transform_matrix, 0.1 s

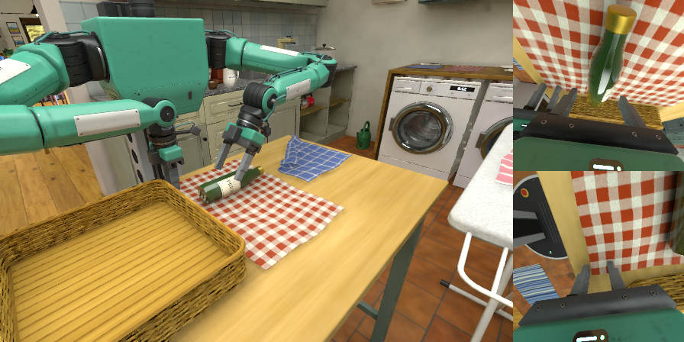R 335 -126 13, 0 -1 -100, 100 -1 0, 34. L 476 -23 69, -1 -57 -82, 100 -1 0, 80. Base. Camera 985 -371 380, -67 59 -46, 67 74 -3
right matrix: 0.008 1.000 0.004 0.335 1.000 -0.008 -0.005 -0.126 -0.005 0.004 -1.000 0.013; gripper: 0.034
left matrix: 0.008 1.000 -0.008 0.476 0.819 -0.011 -0.574 -0.023 -0.574 -0.003 -0.819 0.069; gripper: 0.080
base: 0.000 0.000 0.000

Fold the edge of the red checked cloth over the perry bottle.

right matrix: 0.008 1.000 -0.002 0.335 1.000 -0.008 -0.005 -0.126 -0.005 -0.002 -1.000 0.010
left matrix: 0.004 1.000 -0.014 0.462 0.853 -0.011 -0.523 -0.007 -0.523 -0.009 -0.852 0.095
